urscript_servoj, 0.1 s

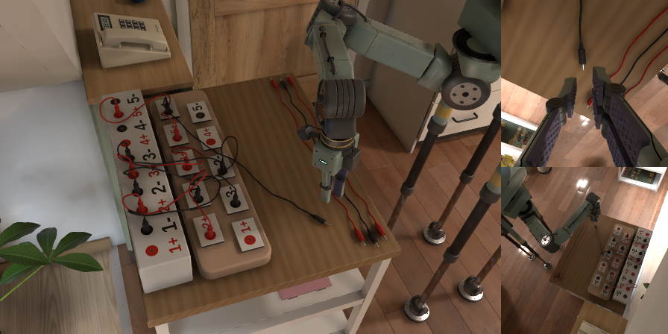R joints 33 106 -76 103 113 -97 -50, 655 183 111, -4 6 -100, -84 -55 1, 18. Torso joints 617. Base. Camera 1041 749 920, -23 -62 -75, -95 30 4
servoj([0.5787, 1.8568, -1.3276, 1.7918, 1.9658, -1.6947, -0.8654])
rq_move(217)
set_torso([0.617])
set_base([0.000, 0.000, 0.0000])

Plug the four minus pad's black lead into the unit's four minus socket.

servoj([0.5832, 1.8514, -1.3307, 1.7978, 1.9557, -1.6900, -0.8721])
